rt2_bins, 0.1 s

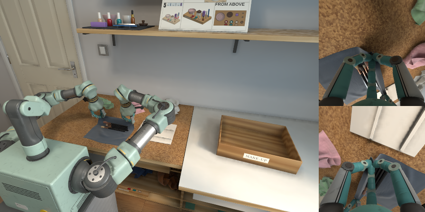R 548 -109 56, 32 0 -95, -93 21 -31, 0, tips 0 -8 144, 5 5 143, -4 1 141. L 551 105 56, 32 0 -95, 92 25 31, 0, tips 0 10 145, 6 -4 144, -5 -3 143. Base. Camera -306 -514 666, 85 22 -47, 26 -97 1

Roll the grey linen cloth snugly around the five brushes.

0 126 128 128 128 125 129 224 128 128 128 128 128 128 128 128 128 126 128 128 129 124 126 255 128 128 128 128 128 128 128 128 128 128 128 128
